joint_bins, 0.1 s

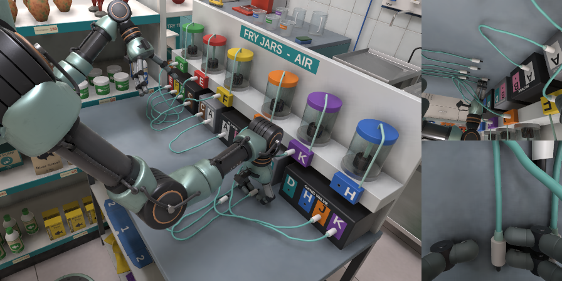R joints 26 17 72 17 -94 -88, 569 -365 853, 9 1 -100, 12 99 2, 23, tips 0 -21 129, 12 19 130, -12 20 131. L joints 32 -8 95 37 -113 -149, 558 38 1069, 9 -66 -75, 99 14 0, 126, tips 0 75 146, 12 -74 146, -12 -74 147. Torso joints 779. Base. Camera -28 -668 1516, 63 51 -59, 67 -74 7

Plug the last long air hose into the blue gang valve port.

128 128 127 128 129 128 46 128 128 128 128 128 128 128 128 128 128 128 128 128 128 128 255 128 128 128 128 128 128 128 128 128 128 128 128 128
